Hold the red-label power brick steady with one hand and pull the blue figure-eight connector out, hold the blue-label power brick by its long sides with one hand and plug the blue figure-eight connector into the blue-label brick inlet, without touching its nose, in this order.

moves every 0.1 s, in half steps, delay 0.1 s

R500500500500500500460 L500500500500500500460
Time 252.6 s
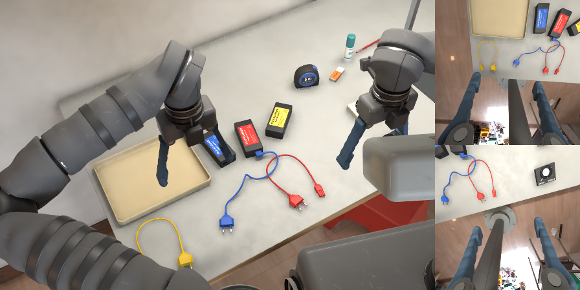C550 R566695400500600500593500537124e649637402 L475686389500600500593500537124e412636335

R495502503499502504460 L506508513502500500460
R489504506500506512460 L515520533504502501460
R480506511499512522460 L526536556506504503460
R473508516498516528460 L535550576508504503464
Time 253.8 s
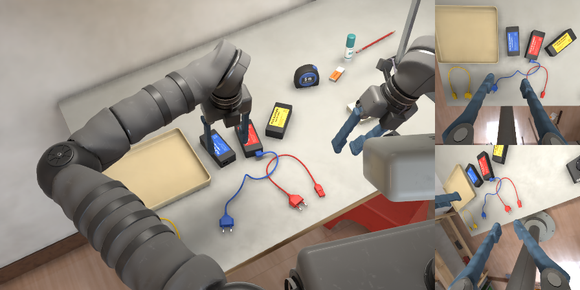C550 R552699408455589504589544512030e662657395 L491709425496599512595500531065e429644360

R462510523498522542500 L544576598514506502500e561554550
R462510523498522542500 L541580593514506502500e564556546
R464512523500524542500 L538580586512504504500e565552540
R464514523500524542500 L537578580512504504500
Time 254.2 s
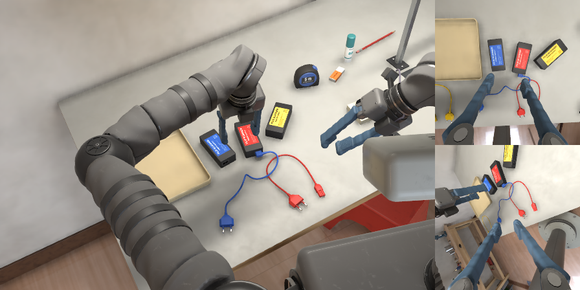C550 R546701412436577510577564500030e667668389 L498722441494598519596500528065e440652369

R464524523500524542500 L532570571512504504500
R464534525498522540500 L527560561510504501500
R464544525498522540500 L520544543508504501500
R464554525500522542500 L512526526
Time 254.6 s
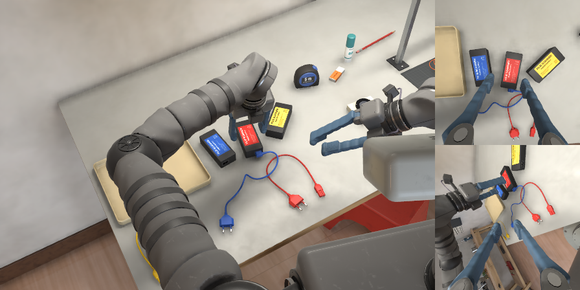C550 R540705416422560518559580490030e669680382 L503733452493597524597501526065e451660375

R467560521500524540500 L504510511
R469562520500522540500
R471558518499520534500
R475552519500518530500
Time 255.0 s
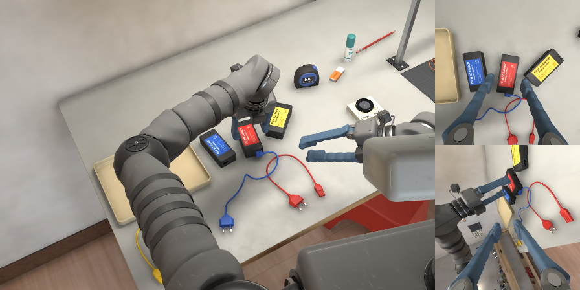C550 R534714419413541528538591483030e669695373 L504735454493597525597500525065e453662376

R482538512499514522500
R489522506
hold
hold
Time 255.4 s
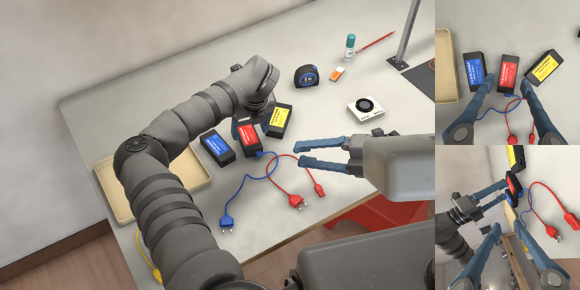C550 R531720421411531534526595480030e665706365 L504735454493597525597500525065e453662376

hold
L500502500
L500516500500498500500
L502532500
L502548500
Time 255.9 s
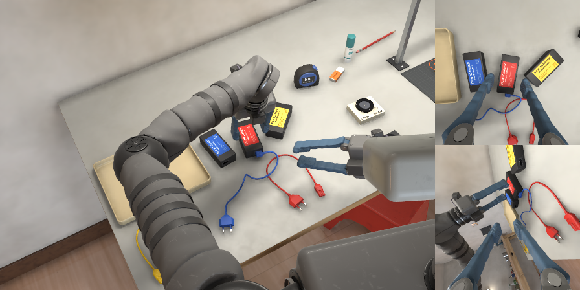C550 R531720421411531535525595480030e665706365 L504736454493597525597500525065e453662376

L502554500
L500550502
L500544500
L500528500
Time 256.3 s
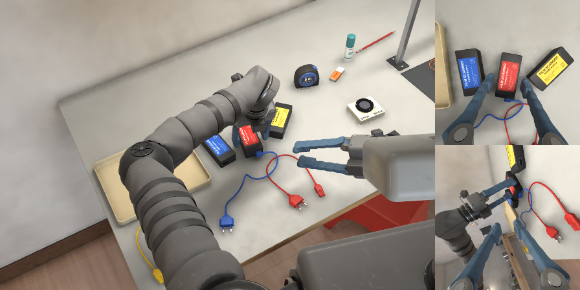C550 R531720421411531535525595480030e665706365 L504744454493597525597500526065e455667376

hold
hold
L500500500500500500468
L500500500
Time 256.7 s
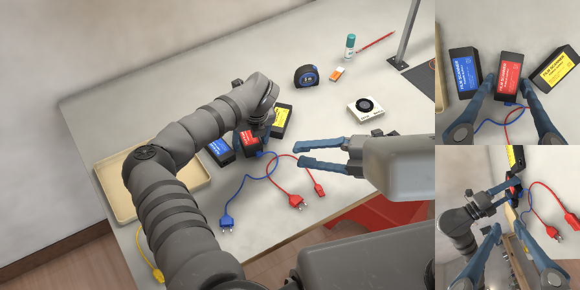C550 R531720421411531535525595480030e665706365 L504748454493597525597500526065e456669376

hold
hold
hold
hold
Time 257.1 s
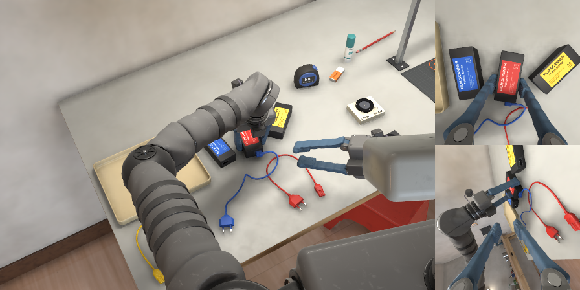C550 R531720421411531535525595480030e665706365 L504748454493597525597500526049e456669376

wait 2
L500480500
L500458498
L501438496500496500500e490470502
L501434492496492497500
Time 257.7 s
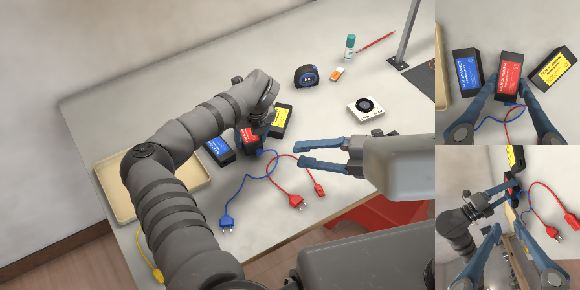C550 R531720421411531534525595480030e665706365 L504744454493597525597500526049e455667376

L502444486493482495500
L501460480489474492500
L502474474487468492500
L502486470483464491500
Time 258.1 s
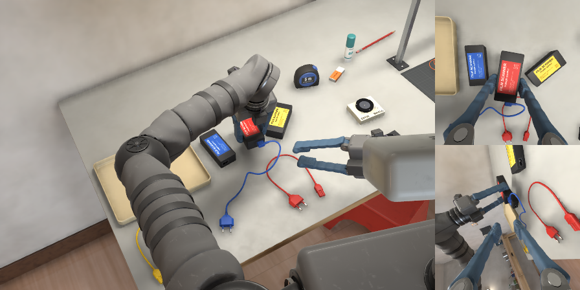C550 R531720421411531535525595480030e665706365 L504735452493598521593499536049e454662376

L503490468483462489500
R500500502 L503492468483460489500
R491504509 L503492468483460489500
R479508517 L502492470483460489500
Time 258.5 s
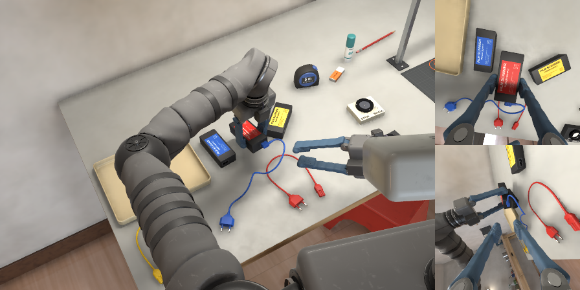C550 R531720422411531535526595480030e665706365 L505734447496599510583498556049e454662376

R466514525 L504494470483462489500
R461516529502500500500 L504494470483462489500
R461516529 L504494474485466490500
R466514525 L501494478489472492500e493514493
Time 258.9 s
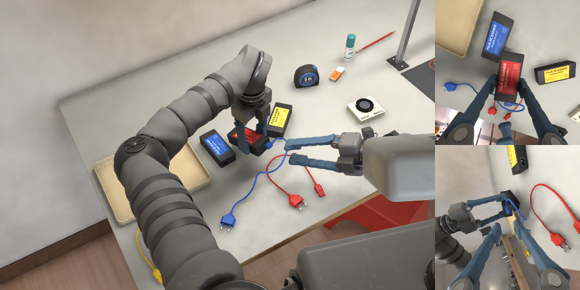C550 R526723425411531534525595481030e660708367 L506733442501600500568499573049e453662376

R477510519 L500496486493482495500
hold
hold
hold
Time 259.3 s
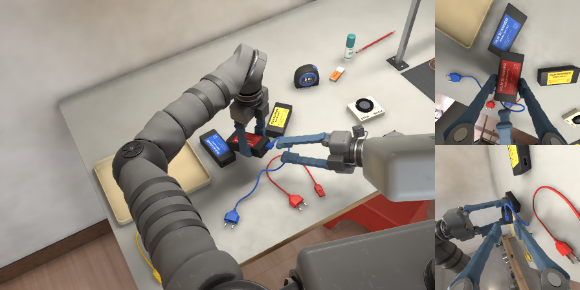C550 R522724428411531535525595481030e655709370 L506732439504600496560501580049e452664375

hold
R489504506
R478508513
R469512520
R469514522498500500500
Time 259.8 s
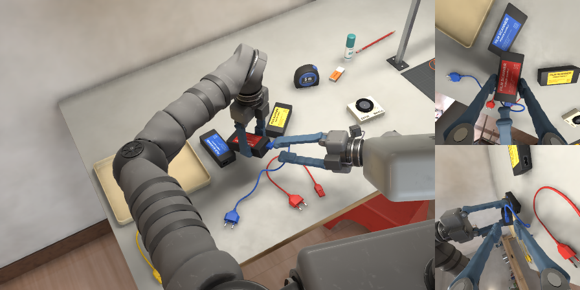C550 R520725430411530535525595481030e654710371 L506732439504600496560501580049e453664375

R471514520
R477510517
R484506510500500500500
hold
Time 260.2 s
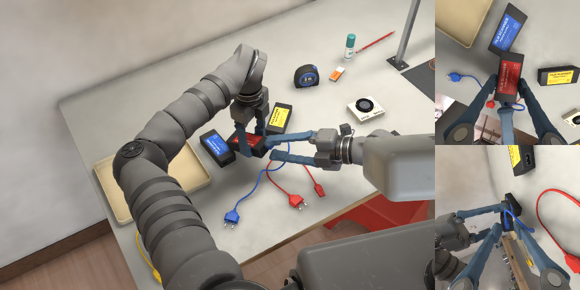C550 R515727433411531534525595480030e649710374 L506732439504600496560501580049e453664375

hold
R500500500500500500470
hold
hold
hold
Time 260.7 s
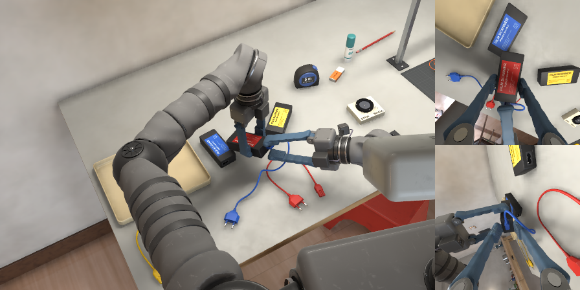C550 R515727433411531534525595480030e648711374 L506732439504600496560501580049e453664375

hold
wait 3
R504498499
R509496495
R513494492
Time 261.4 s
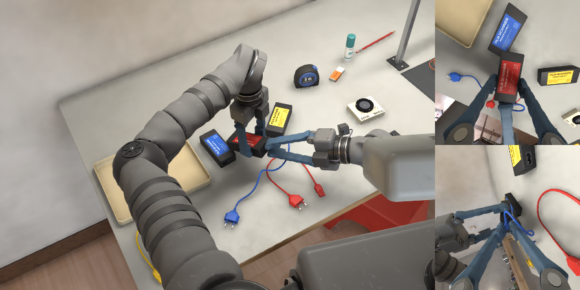C550 R515727433411531534525595480008e648710374 L506732439504600496560501580049e453664375

R516494488
R518492487
R522492485
R525490481
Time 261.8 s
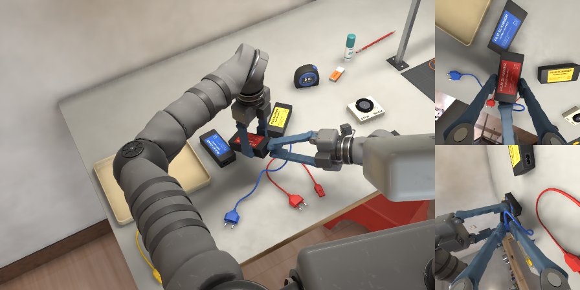C550 R516727432411531534525595480008e649710373 L507732438505600495561500580049e453664375

R530488478 L489502506
R530488478
R523490481
R514494488
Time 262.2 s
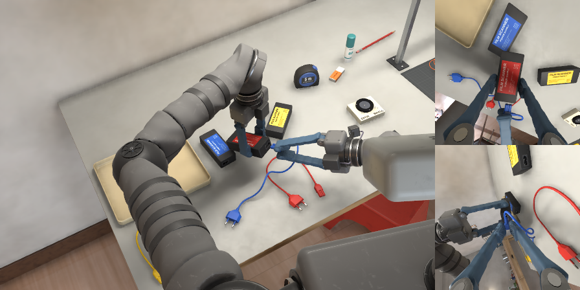C550 R520725430411531534525595480008e654710371 L506732439504600496560501580049e452664375

R507496493
hold
hold
hold
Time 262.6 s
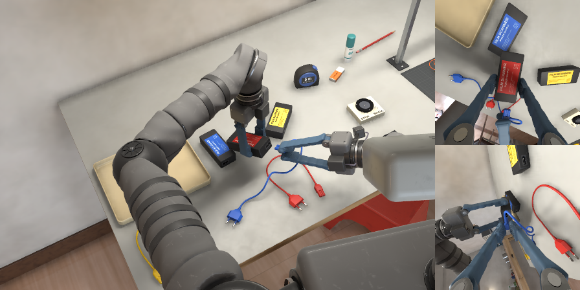C550 R522724427411531534525595480008e656709370 L506732439504600496560501580049e453664375

hold
R504500501503502505500 L499500508504510503500
R508502499505506509500 L498502516509520505500
R512504498508508511500 L496504524513530508500
R513502496508508511500 L498506528517536511500
R510502498 L497506532516540513500
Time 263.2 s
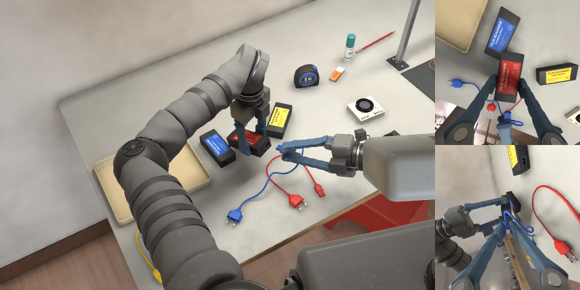C550 R523725427411527537521596482008e656712366 L506732441502600500567499574049e453663376

R506500499503504505500 L497506534518544513500
L495506536518544513500
L495506534519544511500
L497506534519544511500
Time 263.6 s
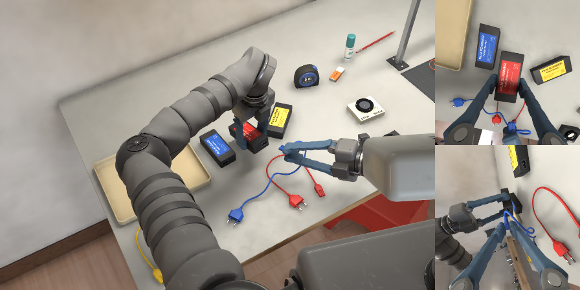C550 R525725427411523540518597484008e657714362 L505734447496599510583498556049e454662377

L497510534519542511500
L498522530517536511500
L498536524513528508500
L500552514509518505500e505536495
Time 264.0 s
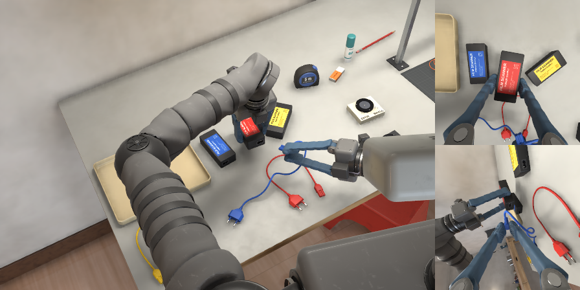C550 R525725427411523540518597484008e657714362 L504736452493597521594499534049e454662376

L499560508506510503500
L499554504
L500540502500502500516
L502522500
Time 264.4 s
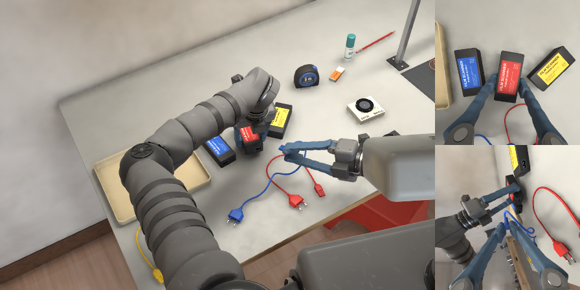C550 R525725427411523540518597484008e657714362 L504745454493596525597500526049e455668376

hold
hold
hold
hold
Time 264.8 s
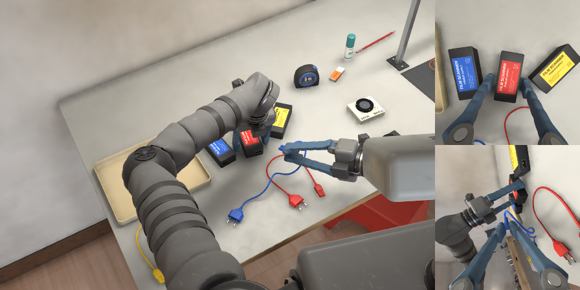C550 R525725427411523540518597484008e657714362 L504748454493597525597500525065e456669376

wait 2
L498480500
L498460500
L492440499500498500500
L483436493500494500500
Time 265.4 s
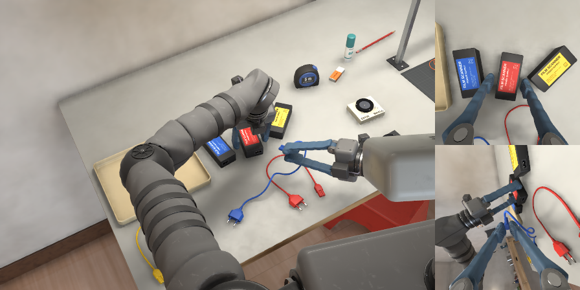C550 R525725427411523540518597484008e657714362 L504744454493596525597500526065e455668376

L463444490500484500500
L444462484500476500500
L426480479500468500500e453492475
L415496475498466498500
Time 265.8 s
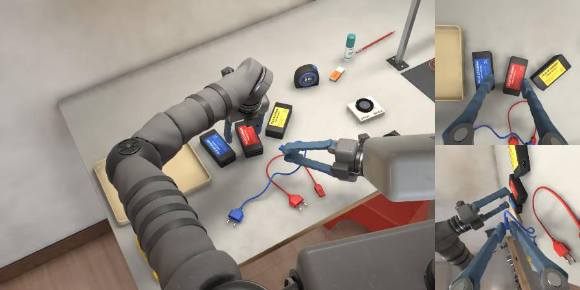C550 R525725427411523540518597484008e657714362 L498735453491596525594500534065e450662374

L416502478498466498500
L428504481500470500500
L455504487500480500500
hold
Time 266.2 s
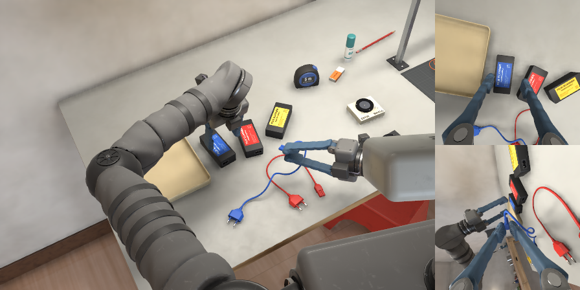C550 R525725427411523540518597484008e657714362 L485735449487596523586499551065e442662369

L492502497
hold
hold
hold
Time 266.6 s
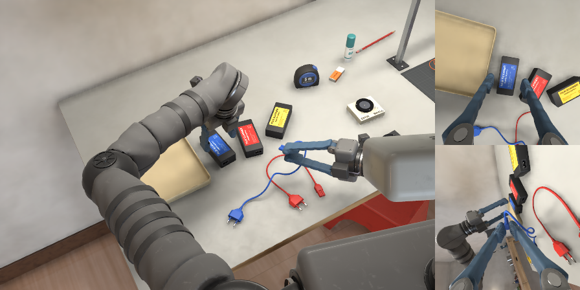C550 R525725427411523540518597484008e657714362 L483735448487597522584499554065e441662368

L500516502500500500505
L500532502
L502548500
L502552500
L500550500
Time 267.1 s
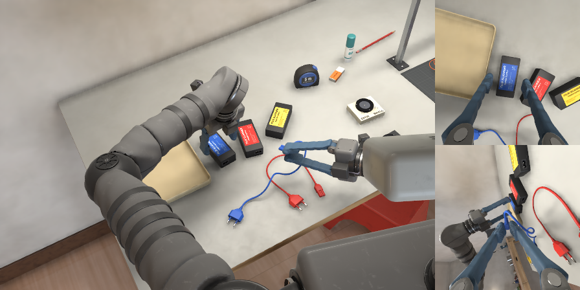C550 R525725427411523540518597484008e657714362 L483739448487597522584499554070e442664368

L500542500
L500528500500502500500
L500514500
hold
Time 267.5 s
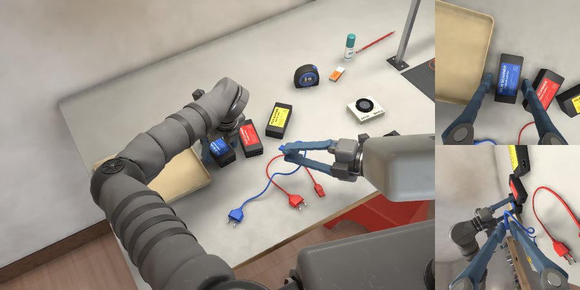C550 R525725427411523540518597484008e657714362 L483747448487597522584500554070e443668368

L500500502500500500462
hold
hold
hold
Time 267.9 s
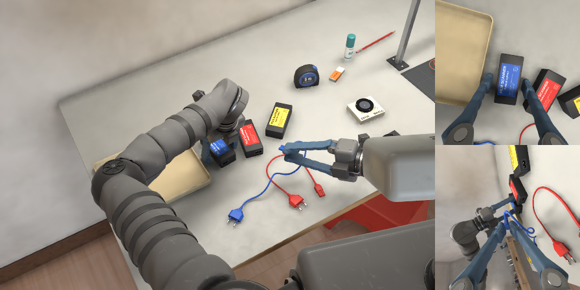C550 R525725427411523540518597484008e657714362 L483748449487597522585500553065e443668368

hold
hold
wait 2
L502476500
L504454499500498500500
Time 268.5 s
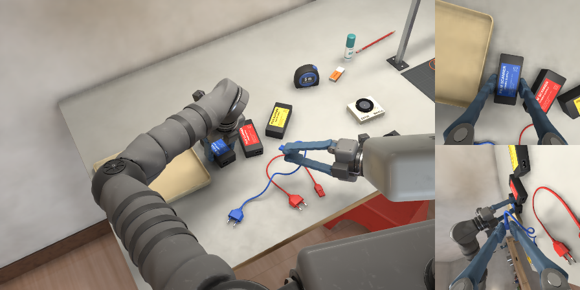C550 R525725427411523540518597484008e657714362 L483748449487597522585500553049e443668368

L515434496498494498500e497470506
L530430490495490495500
L553442486489482490500
L574456481484474487500
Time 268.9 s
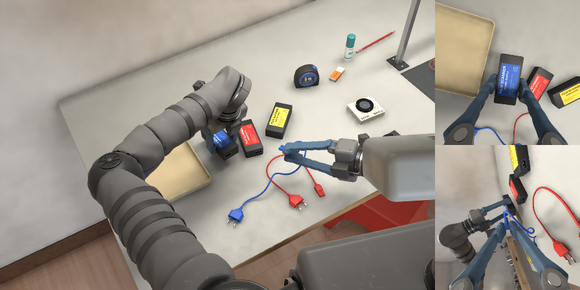C550 R525725427411523540518597484008e657714362 L486737448488597520583499556049e442664369

L590472479478468485500
L596480478478466485500
L590486479480468485500
L576488481484472487500
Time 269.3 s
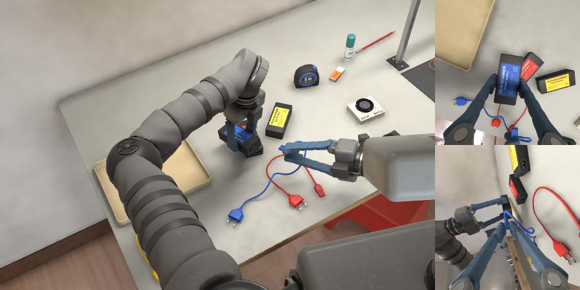C550 R525725427411523540518597484008e656714362 L500733444493600507571500570049e450661375

L548492487489482490500
hold
hold
L502498500
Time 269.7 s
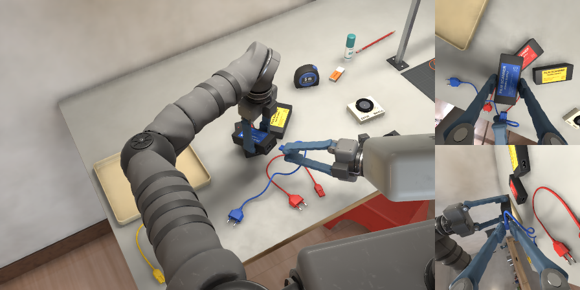C550 R525725427411523540518597484008e656714362 L508732442498600501564501577049e456662378

hold
hold
R488502500
R476506500
R467508501
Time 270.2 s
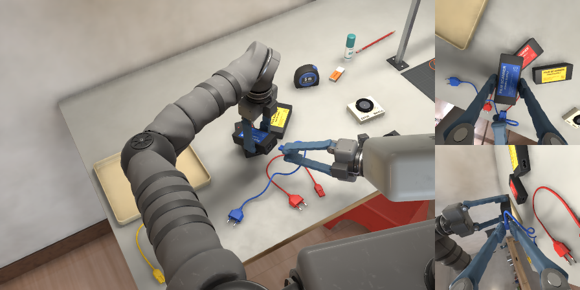C550 R524725427411522540518597484008e656714362 L509731442498600501564501577049e456662378

R469508504502500500500
R475506506
R481504507
R487504508
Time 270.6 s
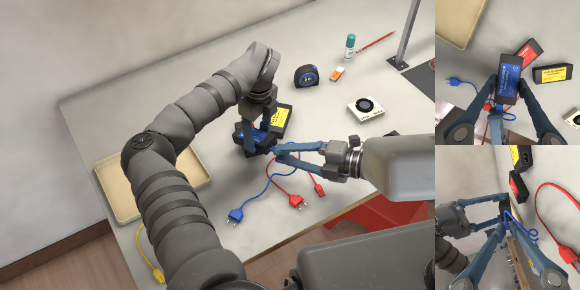C550 R519726428411522540517597485008e651717363 L508731442498600501564501577049e456662378

R489504508
R491504509
R491504507
hold
